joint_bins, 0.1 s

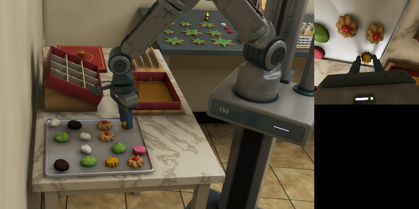R joints 26 44 -23 107 20 43 -29, 389 -323 13, -14 9 -99, -53 -85 0, 35. Torso joints 565. Base. Camera 1488 283 755, -80 -37 -47, -46 88 10

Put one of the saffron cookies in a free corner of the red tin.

128 129 128 128 128 128 128 77 128 128 128 128
